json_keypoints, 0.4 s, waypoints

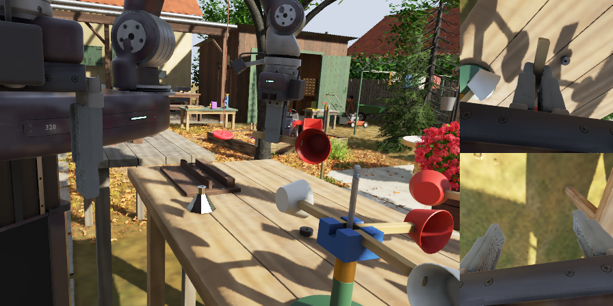R 317 -248 262, 0 0 -100, 39 92 0, 94. L 329 266 242, -4 1 -100, 4 100 1, 11. Base. Camera 569 -396 349, -45 87 -21, 89 46 5
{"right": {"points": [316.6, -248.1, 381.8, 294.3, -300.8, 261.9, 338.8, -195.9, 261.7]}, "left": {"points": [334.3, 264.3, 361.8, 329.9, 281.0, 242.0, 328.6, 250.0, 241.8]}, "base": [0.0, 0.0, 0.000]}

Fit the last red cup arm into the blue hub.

{"right": {"points": [316.5, -248.0, 381.8, 294.3, -300.7, 261.9, 338.8, -195.7, 261.7]}, "left": {"points": [389.1, 183.9, 365.2, 391.9, 193.4, 245.2, 379.1, 178.0, 245.4]}}
